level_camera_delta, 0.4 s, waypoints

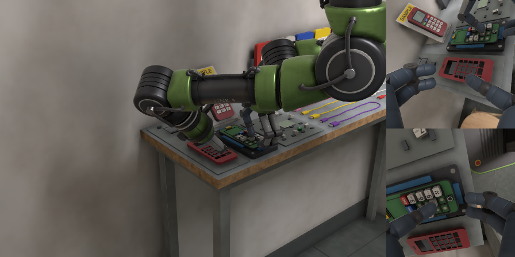R 144 510 1002, -1 100 2, 43 2 -90, 39, tips 0 -28 129, 12 28 131, -12 28 130. L 14 450 950, 19 52 84, 68 55 -49, 40, tips 0 29 130, 12 -28 131, -12 -28 131. Base. Camera 534, -1 42 91, 100 3 0

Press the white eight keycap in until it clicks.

R499484502498500498503t500498501i500500500m500500500 L499500500500500500500t500500500i500500500m500500500 B500500500
